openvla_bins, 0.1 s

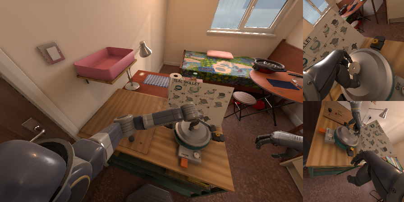R 524 225 458, 0 72 70, -65 -53 54, 39, tips 15 20 124, 24 74 126, 6 74 125, -10 40 66, -21 38 60. L 265 154 625, 3 73 68, -74 48 -48, 25, tips 17 -19 107, 17 -74 108, 6 -45 64, -10 -42 56, -22 -41 51. Base. Camera 673, 0 -72 -69

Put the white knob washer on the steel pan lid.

128 128 128 128 128 128 104 128 128 128 128 128 128 128 128 128 128 128 128 128 128 128 128 129 129 129 128 128 24 128 128 128 128 128 128 128 128 128 128 128 128 128 128 128 128 128 128
